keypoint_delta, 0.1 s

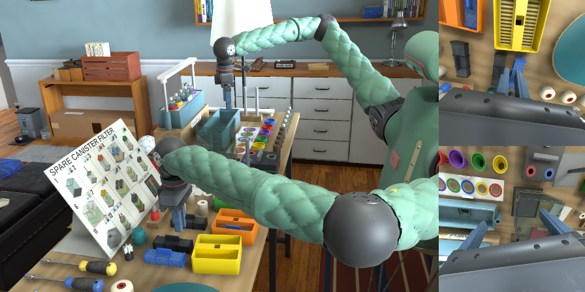R 6 470 1546, 0 100 0, 7 0 -100, 110. L -137 609 909, 1 100 0, -27 1 -96, 13. Base. Camera 717, -2 39 92, 100 5 0

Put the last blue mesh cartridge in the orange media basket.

R500500500500500500500501500 L476511488498500499498500499
